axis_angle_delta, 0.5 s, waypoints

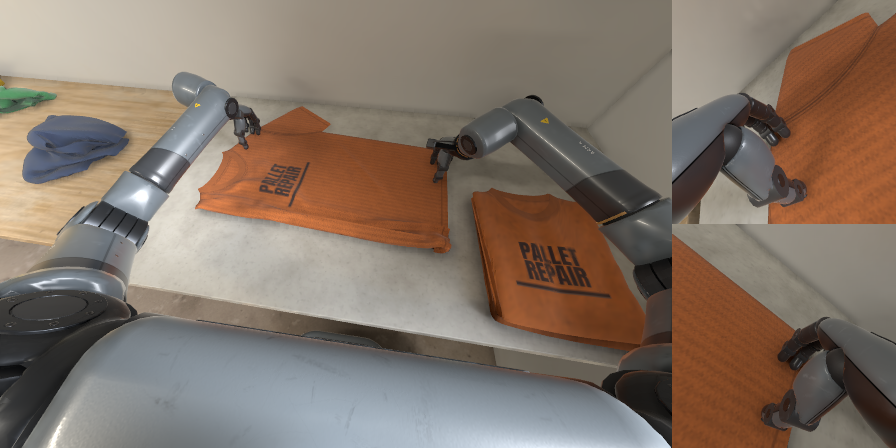R 640 -217 18, 0 1 -100, 100 -10 0, 56, tips 17 11 123, 27 83 124, 6 83 124, -16 84 121. L 701 372 21, 1 -1 -100, -100 10 -1, 56, tips 17 -11 123, 27 -83 125, 6 -83 124, -16 -83 121. Base. Head 8 58. Camera 118 10 489, 53 7 -85, 14 -99 0

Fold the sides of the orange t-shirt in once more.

right position: 0.0 0.0 -0.2; rotation: -0.65 -0.24 0.72 0.7; thumb: -0.1 0.0 0.0; index: 0.0 0.0 0.0; middle: 0.0 0.1 0.0; ring: 0.0 0.0 0.0
left position: 0.0 0.0 -0.3; rotation: 0.04 -0.02 1.00 0.5; thumb: 0.0 0.0 0.0; index: 0.0 0.0 0.0; middle: 0.0 0.0 0.0; ring: 0.0 0.0 0.0
